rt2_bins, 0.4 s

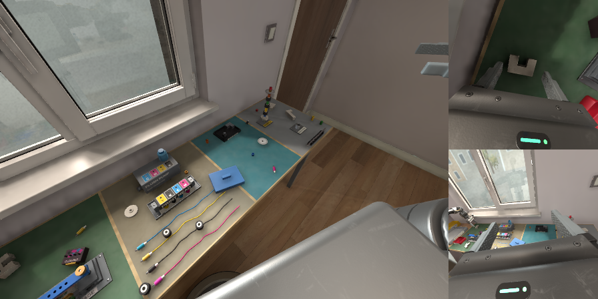R 304 -563 562, 81 57 -12, 58 -82 4, 110. L 493 605 65, 13 -21 -97, -82 -57 1, 82. Base. Head -23 47. Camera 124 -31 685, 63 -27 -73, -39 -92 0

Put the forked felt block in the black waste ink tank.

0 128 128 128 128 128 128 0 128 130 125 128 128 128 65 128 128 128 128 128
